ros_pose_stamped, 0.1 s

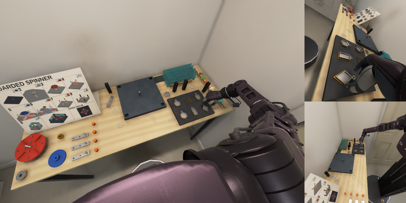R 365 -479 910, 0 0 -100, 53 85 0, 23, tips 12 14 104, 12 64 105, 5 36 62, -8 34 55, -18 33 50. Base. Camera 115 -27 1554, 50 -17 -85, -33 -95 0
pose: {position: {x: 0.3649, y: -0.4790, z: 0.9099}, orientation: {x: -0.278, y: -0.960, z: 0.000, w: 0.000}}
gripper: {position: 0.0234}
thumb: {thumb_x: 0.0125, thumb_y: 0.0144, thumb_z: 0.1043}
index: {index_x: 0.0121, index_y: 0.0644, index_z: 0.1054}
middle: {middle_x: 0.0055, middle_y: 0.0363, middle_z: 0.0623}
ring: {ring_x: -0.0083, ring_y: 0.0343, ring_z: 0.0553}
little: {little_x: -0.0178, little_y: 0.0329, little_z: 0.0502}
base: {forward: 0.0000, left: 0.0000, turn_left: 0.000}

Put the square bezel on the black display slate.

pose: {position: {x: 0.3641, y: -0.4734, z: 0.9109}, orientation: {x: -0.280, y: -0.960, z: 0.000, w: 0.001}}
gripper: {position: 0.0232}
thumb: {thumb_x: 0.0123, thumb_y: 0.0142, thumb_z: 0.1043}
index: {index_x: 0.0124, index_y: 0.0635, index_z: 0.1054}
middle: {middle_x: 0.0055, middle_y: 0.0364, middle_z: 0.0624}
ring: {ring_x: -0.0083, ring_y: 0.0342, ring_z: 0.0554}
little: {little_x: -0.0172, little_y: 0.0333, little_z: 0.0502}
base: {forward: 0.0000, left: 0.0001, turn_left: 0.000}
